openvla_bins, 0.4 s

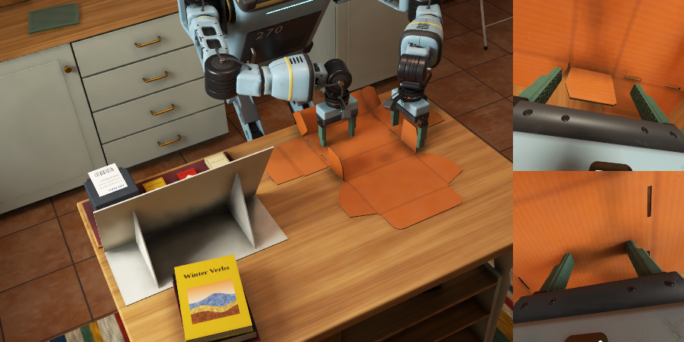R 235 -99 1883, 9 77 64, -90 33 -28, 83. L 426 -110 1827, 8 76 64, -43 -55 71, 110. Base. Camera 1163, -9 -76 -64

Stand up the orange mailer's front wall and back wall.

128 128 128 128 128 128 194 128 123 132 128 128 128 255 128 128 128
